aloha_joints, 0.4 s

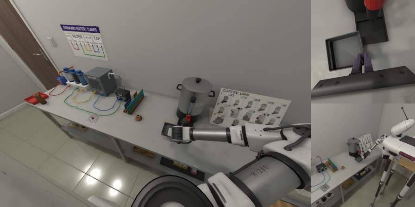R joints 54 107 -123 138 -141 56 -78, 651 23 83, 51 2 -86, 4 -100 0, 8. Torso joints 678. Base. Camera 248 29 716, 69 26 -68, 35 -94 0
[0.949, 1.871, -2.147, 2.415, -2.456, 0.984, -1.359, 0.07, 0.678, 0.000, 0.000, 0.000]

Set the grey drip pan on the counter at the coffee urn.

[1.074, 1.819, -2.182, 2.279, -2.463, 0.875, -1.494, 0.00, 0.678, 0.000, 0.000, 0.000]
